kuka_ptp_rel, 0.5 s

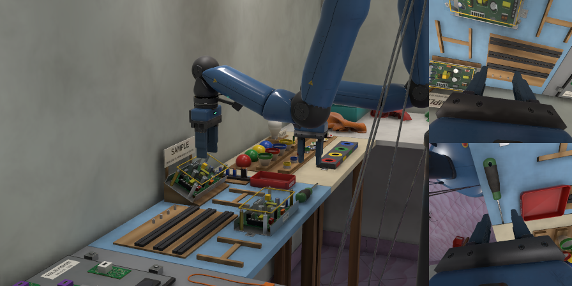R joints -7 -16 111 0 -94 91, 331 -184 110, 1 0 -100, 100 9 1, 45. L joints -5 10 100 0 -110 10, 488 178 201, 0 -1 -100, -9 100 -1, 56. Torso joints 840. Base. Camera -392 1637 650, 49 -84 -24, -86 -50 -1

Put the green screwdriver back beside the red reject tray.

R: PTP_REL {A1 4.60, A2 0.81, A3 3.48, A4 0.01, A5 -4.26, A6 -4.60}
L: PTP_REL {A1 10.30, A2 -1.78, A3 0.48, A4 -0.02, A5 1.32, A6 -10.31}
